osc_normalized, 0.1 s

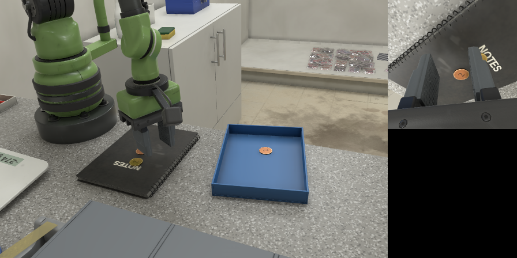R 265 -90 58, 0 0 -100, -48 -88 -1, 36. Camera 573 -547 387, -39 78 -49, 91 41 -7

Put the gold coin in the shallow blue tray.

[-0.037, -0.023, -0.017, 0.011, 0.002, -0.042, 0.23]
